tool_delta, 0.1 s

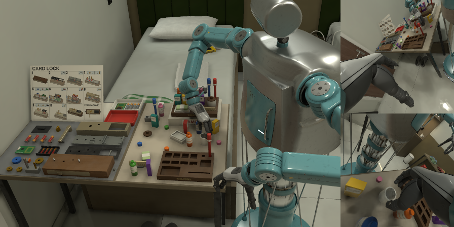R 68 984 1305, 0 100 0, 41 0 -91, 55, tips 15 12 124, 24 82 125, 7 82 126. L 125 810 743, 0 100 0, 72 0 -69, 96, tips 15 12 123, 21 -106 124, 4 -106 125. Base. Camera 1854, -5 55 83, 100 9 0

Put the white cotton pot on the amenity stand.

R500500503500500500501t500499500i500500500m500500500 L500500500
